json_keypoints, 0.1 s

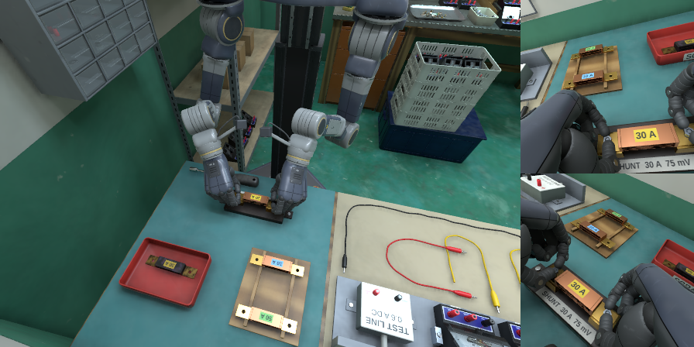R 461 -60 37, -11 36 -93, 96 29 0, 0, tips 18 35 106, 19 56 108, 6 44 72, -10 40 64, -21 39 58. L 463 37 37, 10 -36 -93, -96 -28 1, 0, tips 18 -35 106, 19 -56 108, 6 -44 72, -10 -40 63, -21 -39 57. Base. Camera 847 106 633, -62 -17 -77, -25 97 0
{"right": {"points": [474.3, -103.1, 148.2, 451.3, -63.0, 37.1, 470.4, -57.2, 37.0], "thumb": [17.8, 35.0, 105.5], "index": [18.6, 56.0, 107.7], "middle": [6.0, 43.7, 71.6], "ring": [-10.1, 40.2, 63.7], "little": [-21.0, 39.0, 57.9]}, "left": {"points": [450.9, 80.0, 148.7, 453.2, 34.3, 37.3, 472.4, 40.0, 37.2], "thumb": [17.9, -34.7, 105.8], "index": [18.6, -55.7, 107.7], "middle": [6.0, -43.5, 71.5], "ring": [-9.5, -40.1, 63.4], "little": [-20.9, -39.1, 57.1]}, "base": [0.0, 0.0, 0.000]}

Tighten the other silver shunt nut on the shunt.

{"right": {"points": [455.4, -104.0, 148.1, 451.2, -58.0, 36.9, 471.0, -60.7, 36.8], "thumb": [18.7, 42.9, 102.7], "index": [20.6, 47.9, 103.8], "middle": [6.0, 43.7, 68.6], "ring": [-10.1, 40.2, 61.9], "little": [-20.3, 39.0, 55.8]}, "left": {"points": [469.3, 80.5, 148.4, 452.4, 38.0, 37.0, 472.2, 35.2, 36.9], "thumb": [18.1, -37.7, 104.2], "index": [19.1, -52.3, 106.0], "middle": [6.0, -43.5, 68.5], "ring": [-9.6, -40.2, 61.3], "little": [-20.7, -39.6, 55.0]}, "base": [-0.1, 0.0, 0.000]}
